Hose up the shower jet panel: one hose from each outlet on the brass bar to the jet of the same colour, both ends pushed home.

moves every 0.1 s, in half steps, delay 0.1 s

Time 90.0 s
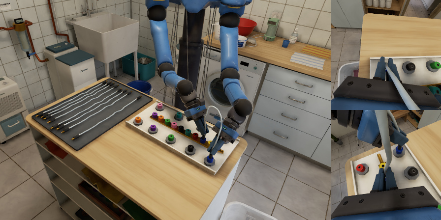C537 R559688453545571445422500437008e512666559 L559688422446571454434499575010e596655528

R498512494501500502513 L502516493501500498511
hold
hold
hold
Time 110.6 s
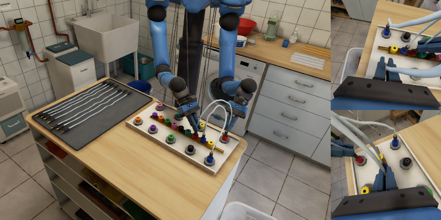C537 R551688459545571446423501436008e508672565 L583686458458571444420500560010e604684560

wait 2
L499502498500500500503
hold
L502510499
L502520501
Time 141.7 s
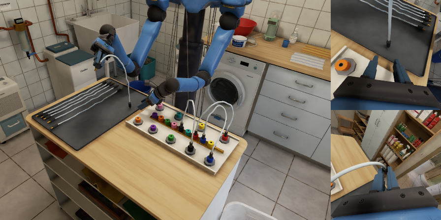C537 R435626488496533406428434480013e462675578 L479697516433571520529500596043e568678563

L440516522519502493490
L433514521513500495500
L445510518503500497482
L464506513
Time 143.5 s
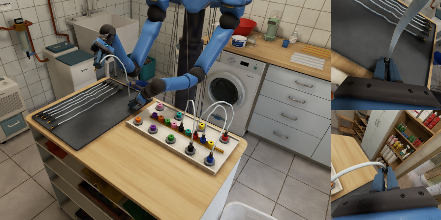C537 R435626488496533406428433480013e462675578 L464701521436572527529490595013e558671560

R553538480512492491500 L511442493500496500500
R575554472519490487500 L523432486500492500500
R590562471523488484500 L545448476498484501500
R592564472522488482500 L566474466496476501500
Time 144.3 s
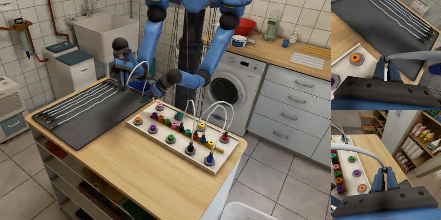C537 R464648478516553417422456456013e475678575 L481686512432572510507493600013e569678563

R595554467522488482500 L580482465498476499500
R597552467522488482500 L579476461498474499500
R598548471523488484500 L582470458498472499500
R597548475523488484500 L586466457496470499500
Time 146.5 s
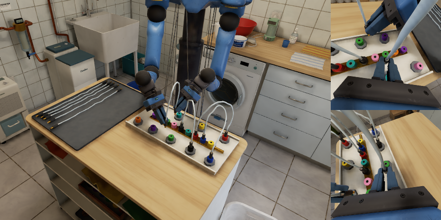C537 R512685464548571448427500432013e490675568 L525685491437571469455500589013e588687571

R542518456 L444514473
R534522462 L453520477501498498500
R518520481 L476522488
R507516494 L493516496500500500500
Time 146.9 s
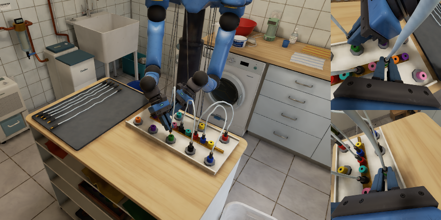C537 R518689457548571449427500432013e493672564 L516688486439573469455500589013e583685567

R502512501 L501514502
R501514502 L501516502
R500518500 L501518502
R500518500 L500518500
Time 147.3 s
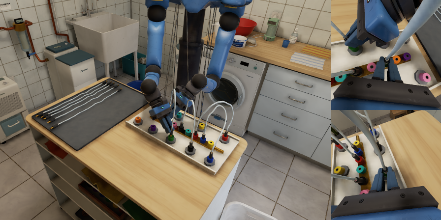C537 R519692457548571448427500432013e493673564 L516691486438572469455500589013e584685568

R498520501 L498520501
L498516501
L500514500
hold
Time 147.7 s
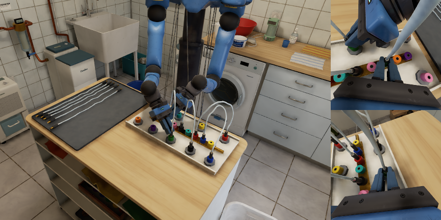C537 R519693457548570447427499432013e493673565 L516693486438572468455500589013e584686569

hold
R498512499504500501510 L498512501503500497510
R498512499504500501508 L498512501503500497508
hold
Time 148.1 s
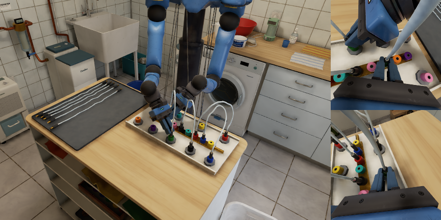C537 R519693457549570448427500432013e493673565 L516693486438571468455500589013e584686569

hold
L499500498
hold
hold
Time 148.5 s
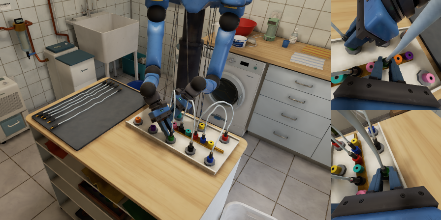C537 R519695457548571449427500432021e493673564 L516695486438573469455500589021e584686569

hold
hold
hold
hold
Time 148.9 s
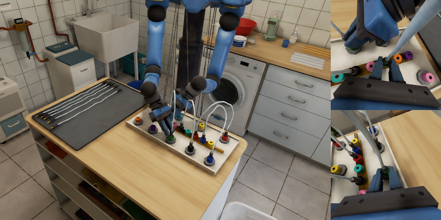C537 R519695457548571449427500432021e493673564 L516695486439573469455500589021e584686569

R510468491 L491468496499500502500
R518440483498500501488 L481442490497500505487
R513456488 L486458493497500503500
R505488497 L496486499
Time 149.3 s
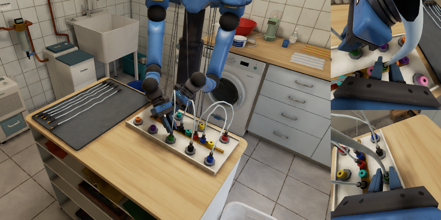C537 R521687454548571448427500432021e494670562 L513687485437571468455500589021e582684566

hold
R500498500500500500497
hold
hold
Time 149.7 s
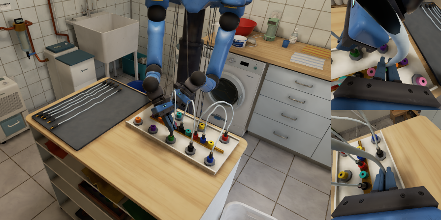C537 R521687454548571448427500432007e494670561 L513686485437571468455500589010e582684566

hold
R498508501 L500508500
R498516501502500499500 L499518498502500499500
R498528501504500501500 L499526498504500499500
R498538499506500500500 L499534496505500497500
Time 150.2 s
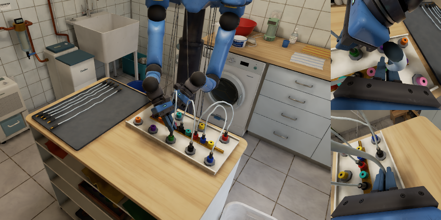C537 R521687454548571448427500432007e494669561 L513687485437570468455500589010e582684566

R498538499 L501534496
R499538498 L501532496
hold
hold
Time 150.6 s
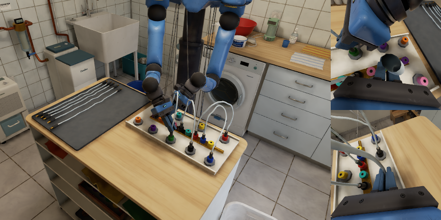C537 R521687454548570448427500432008e494669561 L513688485437571468455500589010e582684566

hold
R499548496511498501500 L496538493507500496500
R499558496513498501500 L495548489509500496500
R499556496511500501500 L495554489511500493500
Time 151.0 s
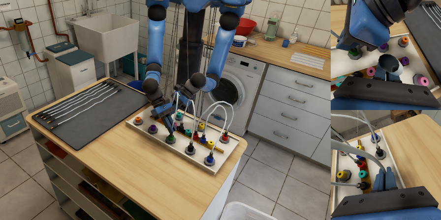C537 R521688454549571449427501432007e494669560 L513689485437571468455499589010e582684566

R497560497 L497558488
R497562495513500503500 L495560489
L493560489
R499548494511500501500 L496548491507500494500
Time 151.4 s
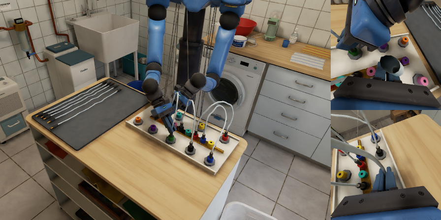C537 R521689454549571449427501432007e494668560 L513689485436571469455499589010e582683565

R499534496507500502500 L496532493505500495500
R499522498505500503500 L497522495503500495500
R498514499502498501500 L497512495501500498500
R498512499 L497510495
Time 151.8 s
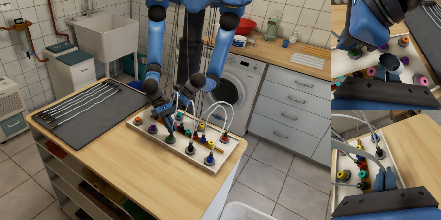C537 R521689454548571448427501432007e494670561 L513689485437571468455500589010e582684566

hold
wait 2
R498512499502500501513 L499512498501500498511
hold
hold
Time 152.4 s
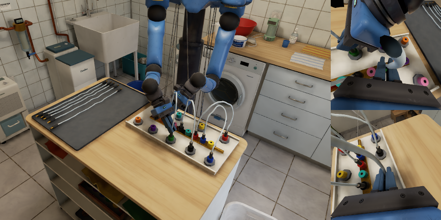C537 R521689454549571449427501431007e494670561 L513688485437571469455500589010e582684566

hold
L498510499502500499500
hold
R499498502 L502498501
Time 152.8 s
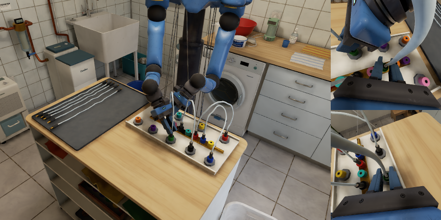C537 R521690454549571449427501431020e494670561 L513690485437572469455499589021e582684566

R487490520 L519492511
R472484534 L540484521
R463478541 L550476526
R461476539501500502500 L546476525
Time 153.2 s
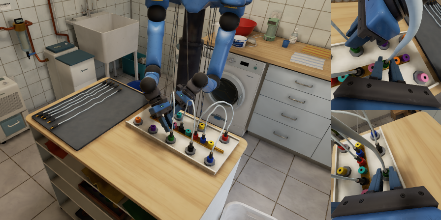C537 R518688458548571449427501432020e493672563 L518688486437572469455499589021e584685567

R459486525498496507500 L524488521500504500500
R454500512494490516500 L500498516502508499500
R428508508489482530500 L481506521501514498500
R402512511486474541500 L468510529501520498500
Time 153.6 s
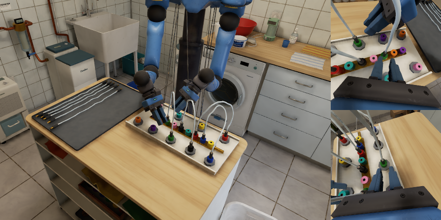C537 R508685464546573449430494429020e489674566 L523685491436572471458499591021e587687570

R386512515487470545500 L464510536502522499500
R381510518487468547500 L462508539500524500500
R382508522488466549500 L462510537500524500500
R384510522492466548500 L461510533500522500500
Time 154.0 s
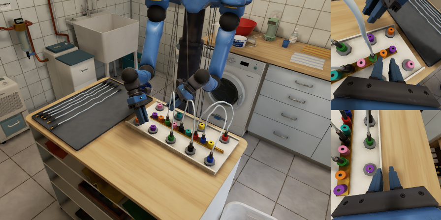C537 R484687467531580449454466418020e482674567 L516687499433572482473499596021e585687570

R381510520494466547500 L459510531501522502500
R381510518494466547500 L454510529501520502500
R380510516494468547500 L448510524499518502500
R379508513496468549500 L443508521497518505523
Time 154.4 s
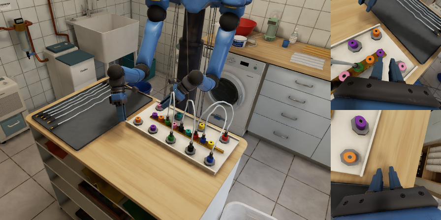C537 R458690471514586450491451413020e475673568 L506689506431572494489499599021e582686570

R379504511496468549500 L443508519499518502500
R380498508496468549500 L443506519499516502500
R380494508496468549500 L445502518499516502500
R379490511498470548500 L447500518500518500500
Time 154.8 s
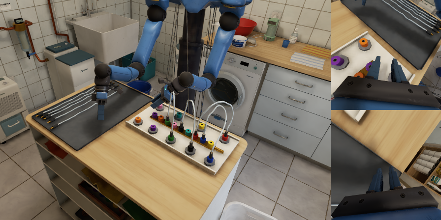C537 R434691474497586449526451417020e467671570 L495691509429571501501500600032e576684568

R379484513498472550500 L447496520500518500500
R381480512500472549500 L447494520500516500500
R382482514503474551500 L449496519500516500500
R384486514505476550500 L452502521500516500500
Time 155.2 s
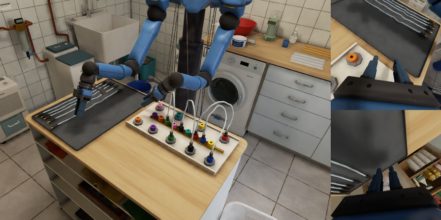C537 R403688476476580445564470429020e459669571 L481691514430571512516500599044e569679565

R395502509507480544500 L459516519500514500500
R414516504507486533500 L469526516500512500500
R448522497503492520500 L484530510
R478520493 L493524504500502500500
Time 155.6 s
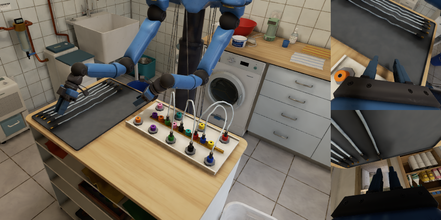C537 R380688479460572443580497440020e453665572 L472694518432571519527500596044e564676563

R497512495501500504500 L501512502
R501502498501500502500 L502502499
L502500499
hold
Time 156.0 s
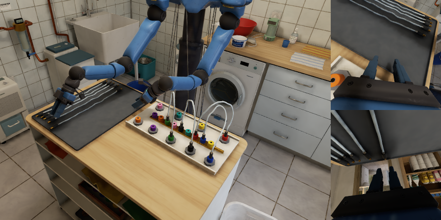C537 R377691478458571443581501441020e452664571 L471697519432571520528500596044e564676563

R500504500
R497526495500498500500
R495550489
R495554489500498500500
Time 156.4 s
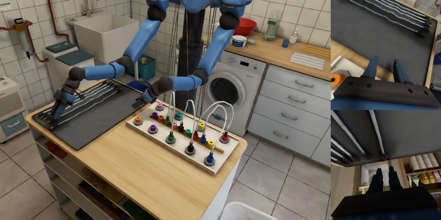C537 R376692477458571443581500441020e451664571 L471697519432571520528500596044e564676563

R496546493
R498532499
R500518500
hold
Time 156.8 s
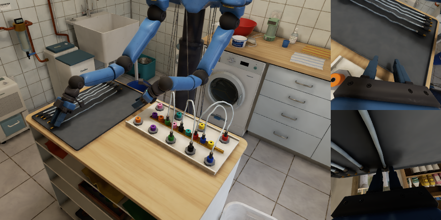C537 R375704475459571443582500442020e451663570 L471697519432571520528500596044e564676563

hold
R500500500500500500479
R500500500
hold
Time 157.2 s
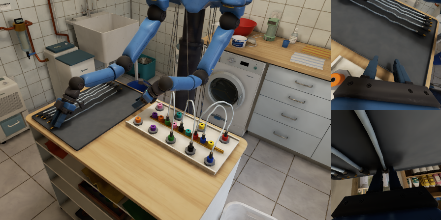C537 R375705475459571443582500442020e451663570 L471697519432571520528500596044e564676563

hold
hold
hold
hold
